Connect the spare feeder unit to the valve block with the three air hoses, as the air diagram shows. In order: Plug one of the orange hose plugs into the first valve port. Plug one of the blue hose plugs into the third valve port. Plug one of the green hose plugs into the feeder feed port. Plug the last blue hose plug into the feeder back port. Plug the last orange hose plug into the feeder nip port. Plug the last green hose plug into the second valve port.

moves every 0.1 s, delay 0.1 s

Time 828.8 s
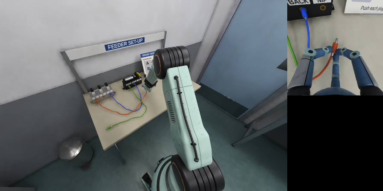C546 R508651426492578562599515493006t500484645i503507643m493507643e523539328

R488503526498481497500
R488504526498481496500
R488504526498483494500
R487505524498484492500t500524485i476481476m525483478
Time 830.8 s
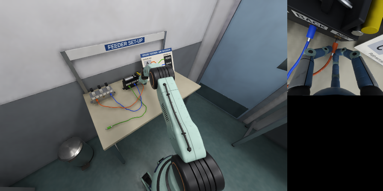C546 R495657452484585551588490546007t500483645i504507643m493507643e521565344

R497500504
R498500504
hold
Rt500523487i479483480m523484481
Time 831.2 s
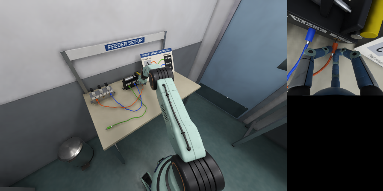C546 R494657453484585550588490546007t500483645i503507643m492507643e520567345

R499500501t500525485i476481476m526483477
Rt500528483i473480473m529481474
hold
R497500504
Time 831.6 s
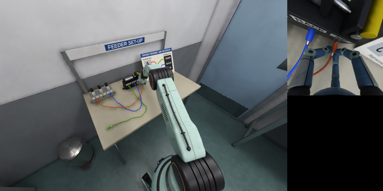C546 R494657453484585550588490546006t500484645i503507643m493507643e520567345

R496500506i474480472
R495501508
R494501508
R494500509
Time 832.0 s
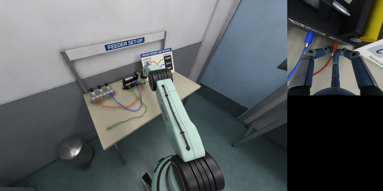C546 R493657455484585550588490546007t500484645i502507643m492507644e520569346

R493501510
R493501510
hold
R496503507
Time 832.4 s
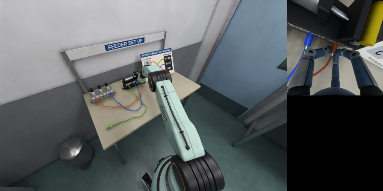C546 R492657456484585550588490546007t500484645i502507643m492507644e519572347

R496503506
R498503504
R500502501
R501501499
